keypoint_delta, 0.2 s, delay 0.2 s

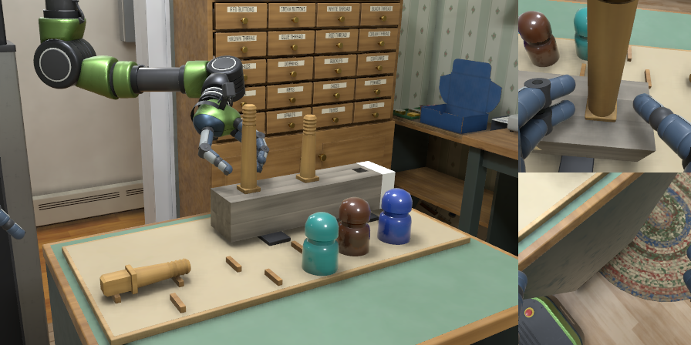R -371 350 702, 56 82 -13, -13 -7 -99, 126, tips 0 -75 146, 12 74 147, -12 74 147. L -25 297 943, 45 52 -73, -86 2 -51, 47, tips 0 32 146, 12 -32 147, -12 -32 146. Base. Camera 433, 0 32 95, 100 -2 0

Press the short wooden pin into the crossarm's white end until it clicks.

R500500500 L443453468497536522480564554t500501500i500499500m500498500 B500500500
